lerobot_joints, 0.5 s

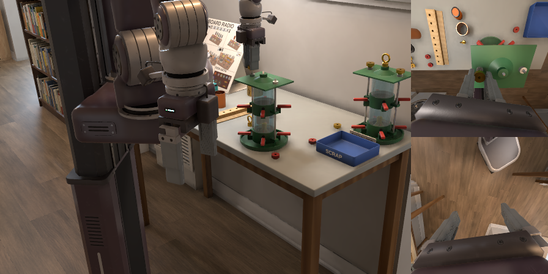R joints 58 -13 33 123 1 38 -38, 190 -393 331, 0 0 -100, 34 94 0, 94. L joints 54 16 13 132 0 18 161, 220 408 256, 0 0 -100, 57 -83 0, 25. Torso joints 809. Base. Camera 345 -1055 686, -18 89 -42, 98 17 -6
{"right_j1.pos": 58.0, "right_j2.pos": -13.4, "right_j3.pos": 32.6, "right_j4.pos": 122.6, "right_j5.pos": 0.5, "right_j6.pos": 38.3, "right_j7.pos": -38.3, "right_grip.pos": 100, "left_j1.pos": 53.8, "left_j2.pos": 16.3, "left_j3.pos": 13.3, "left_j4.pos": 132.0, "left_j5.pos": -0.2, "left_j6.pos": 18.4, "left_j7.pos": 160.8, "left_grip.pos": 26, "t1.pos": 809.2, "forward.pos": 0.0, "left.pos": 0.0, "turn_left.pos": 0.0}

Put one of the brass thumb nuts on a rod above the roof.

{"right_j1.pos": 58.0, "right_j2.pos": -13.4, "right_j3.pos": 32.6, "right_j4.pos": 122.6, "right_j5.pos": 0.5, "right_j6.pos": 38.3, "right_j7.pos": -38.3, "right_grip.pos": 100, "left_j1.pos": 54.0, "left_j2.pos": 18.1, "left_j3.pos": 14.4, "left_j4.pos": 131.2, "left_j5.pos": 1.2, "left_j6.pos": 16.2, "left_j7.pos": 160.1, "left_grip.pos": 14, "t1.pos": 809.2, "forward.pos": 0.0, "left.pos": -0.1, "turn_left.pos": 0.0}
